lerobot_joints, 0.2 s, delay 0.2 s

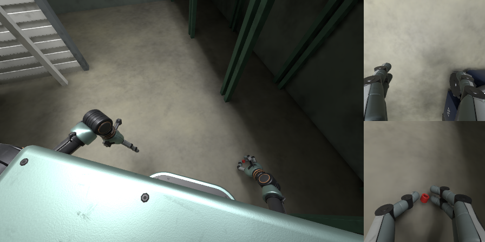R joints -10 11 68 51 -26 11, 440 -276 20, 61 22 -76, 60 -75 26, 21, tips 0 -19 144, 12 19 147, -12 20 147. L joints -27 44 123 38 -88 112, 292 359 219, 0 0 -100, 0 -100 0, 126, tips 0 75 145, 12 -74 147, -12 -74 147. Torso joints 155. Base. Camera 115 18 901, 49 12 -86, 25 -97 0
{"right_j1.pos": -9.8, "right_j2.pos": 11.0, "right_j3.pos": 67.6, "right_j4.pos": 50.8, "right_j5.pos": -25.7, "right_j6.pos": 11.4, "right_grip.pos": 17, "right_thumb_x.pos": 0.0, "right_thumb_y.pos": -18.8, "right_thumb_z.pos": 144.3, "right_index_x.pos": 11.5, "right_index_y.pos": 19.5, "right_index_z.pos": 146.7, "right_middle_x.pos": -11.5, "right_middle_y.pos": 19.6, "right_middle_z.pos": 147.0, "left_j1.pos": -26.6, "left_j2.pos": 44.0, "left_j3.pos": 123.0, "left_j4.pos": 38.3, "left_j5.pos": -88.5, "left_j6.pos": 112.4, "left_grip.pos": 100, "left_thumb_x.pos": 0.0, "left_thumb_y.pos": 75.1, "left_thumb_z.pos": 145.4, "left_index_x.pos": 11.5, "left_index_y.pos": -74.1, "left_index_z.pos": 146.5, "left_middle_x.pos": -11.5, "left_middle_y.pos": -74.1, "left_middle_z.pos": 146.5, "t1.pos": 155.5, "forward.pos": 0.0, "left.pos": 0.0, "turn_left.pos": 0.0}

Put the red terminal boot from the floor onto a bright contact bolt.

{"right_j1.pos": -10.5, "right_j2.pos": 10.9, "right_j3.pos": 69.0, "right_j4.pos": 48.7, "right_j5.pos": -25.6, "right_j6.pos": 13.2, "right_grip.pos": 21, "right_thumb_x.pos": 0.0, "right_thumb_y.pos": -24.0, "right_thumb_z.pos": 147.1, "right_index_x.pos": 11.5, "right_index_y.pos": 19.7, "right_index_z.pos": 147.2, "right_middle_x.pos": -11.5, "right_middle_y.pos": 20.1, "right_middle_z.pos": 146.5, "left_j1.pos": -26.6, "left_j2.pos": 44.2, "left_j3.pos": 123.2, "left_j4.pos": 38.4, "left_j5.pos": -88.5, "left_j6.pos": 112.5, "left_grip.pos": 100, "left_thumb_x.pos": 0.0, "left_thumb_y.pos": 75.2, "left_thumb_z.pos": 145.4, "left_index_x.pos": 11.5, "left_index_y.pos": -74.1, "left_index_z.pos": 146.5, "left_middle_x.pos": -11.5, "left_middle_y.pos": -74.1, "left_middle_z.pos": 146.5, "t1.pos": 154.8, "forward.pos": 0.2, "left.pos": -0.2, "turn_left.pos": 0.0}
